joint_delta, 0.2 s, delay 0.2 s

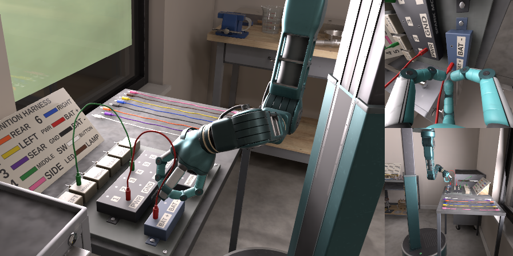R joints -58 6 107 -62 -104 -78, 403 233 896, 50 6 -87, -51 83 -23, 10, tips 0 -14 136, 11 6 136, -12 7 136. Torso joints 711. Base. Camera 434 888 1397, -11 -88 -46, -99 9 6

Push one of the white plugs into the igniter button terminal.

R580457686475422253504t500499500i502501501m498501501 B500500500
